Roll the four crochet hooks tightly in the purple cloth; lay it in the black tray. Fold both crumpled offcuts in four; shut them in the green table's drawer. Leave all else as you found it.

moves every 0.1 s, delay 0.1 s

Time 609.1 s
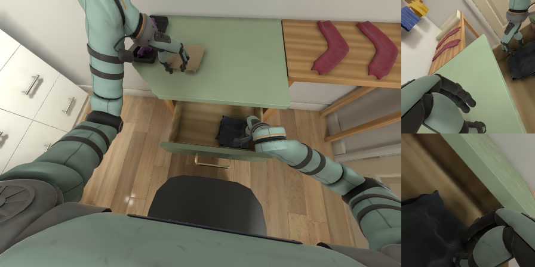C571 R543626302500600500511500599016t512525604i518554605m503554605e606596245 L479578335500600500404500471024t513479605i518443605m504442605e425587292

R499504499
R499510498
R499512498
R498511498
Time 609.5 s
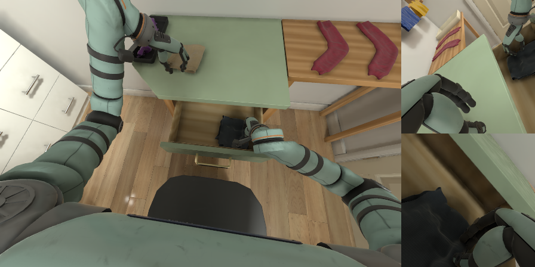C571 R543629302500600500511500599016t512525604i518554605m503554605e606596244 L479578335500600500404500471024t513479605i518443605m504442605e425586292

R499508499
R500505499
R500505499
R501505499
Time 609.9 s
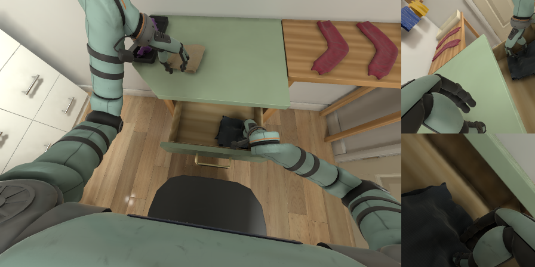C571 R543633302500600500511500599016t512525604i518554605m503554605e606597243 L479578335500600500404500471024t513479605i518443605m504442605e425586292

Rt501500500
R500500499
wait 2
R500499499499500500500t500496500i500503500m500504500
R500498499498500500500t500489500i500510500m501511500
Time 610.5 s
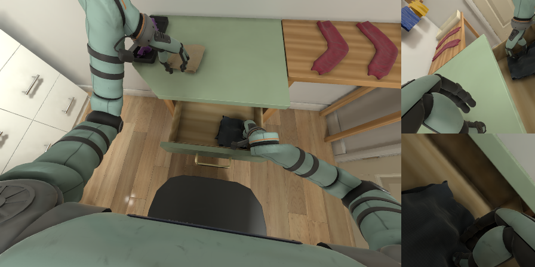C571 R543634302500600500511500599016t513525604i518554605m503554605e606597243 L479578336500600500404500471024t513479605i518443605m504442605e425587292

Rt500481500i500517500m501515500
Rt500474499i500524499m500517500
Rt501471497i500527497m500521499
Rt501471495i500529495m500525499
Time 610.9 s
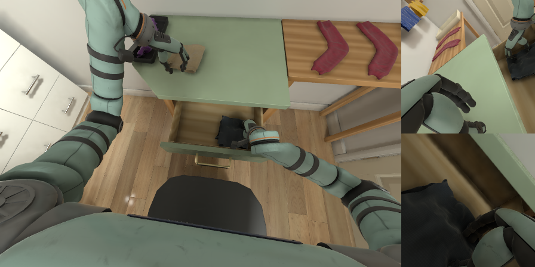C571 R543634302500600498511502599047t513509604i518569605m504568605e606597243 L479578335500600500404500471024t513479605i518443605m504442605e425587292

Rt500488499i500519496m500526497
Rt499500501i500502501m500520497
R500499499i500493503m500506499
Ri500492503m500493502
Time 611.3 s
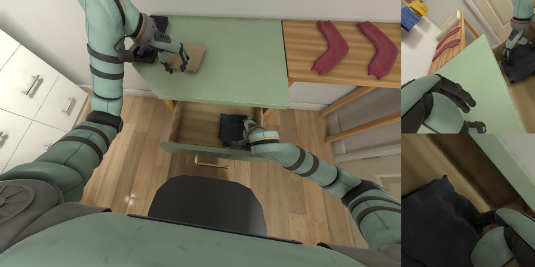C571 R543634302500600498511502599081t513486602i518596601m504597603e606597243 L479578335500600500404500471024t513479605i518443605m504442605e425586292

Rm500490503
Ri500498501m500492502
hold
Rm500497500
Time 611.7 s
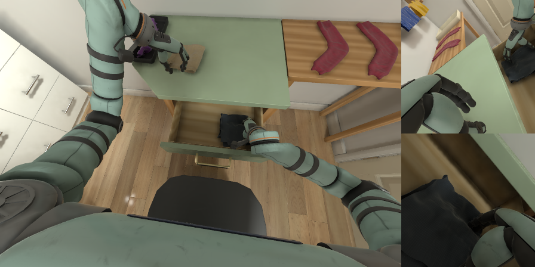C571 R543634302500600498511502599081t513490603i518588604m504591605e606597243 L479578335500600500404500471024t513479605i518443605m504442605e425587292

Rm500497500
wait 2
R500499498
hold
Rm499499501
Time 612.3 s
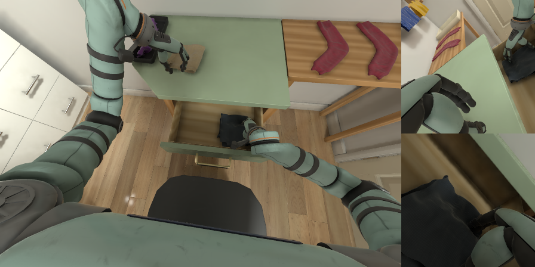C571 R543634302500600498511502599081t513491604i518588605m504588605e606597243 L479578335500600500404500471024t513479605i518443605m504442605e425587292

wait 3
R500500499
R500500499501500500500
Rm500498500
R500500499
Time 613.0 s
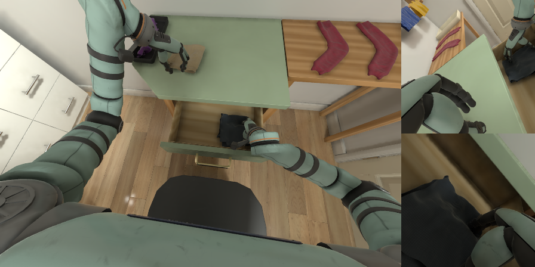C571 R543634301500600499511501599081t513491604i518588605m503588605e606597242 L479578335500600500404500471024t513479605i518443605m504442605e425587292

hold
R500500499
R500501499
R500501499500500500500
Rm501499501
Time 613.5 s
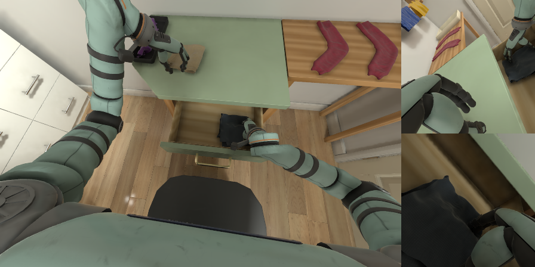C570 R543635302500600500511500599081t513491604i518588605m503588605e606597242 L479578336500600500404500471024t513479605i518443605m504442605e425587292

R500500499
hold
R500499499 L501499501500501500500t500503500i500497500m500498500
R500494499 L505502511502505501500t500507500i500493500m500494500
R500488499e500497505 L508506521503509502500
